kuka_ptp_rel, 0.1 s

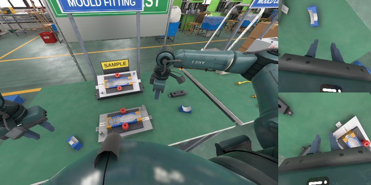R joints 92 50 -92 115 -90 89 5, 410 -193 135, 0 0 -100, -87 50 0, 27. L joints 110 78 -116 128 -90 82 -107, 342 319 116, 0 -1 -100, -41 91 -1, 39. Torso joints 418. Base. Head -14 46. Camera 108 -20 497, 68 -17 -72, -24 -97 0

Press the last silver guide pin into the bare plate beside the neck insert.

R: PTP_REL {A1 0.05, A2 0.54, A3 0.08, A4 0.07, A5 0.07, A6 0.11, A7 -0.47}
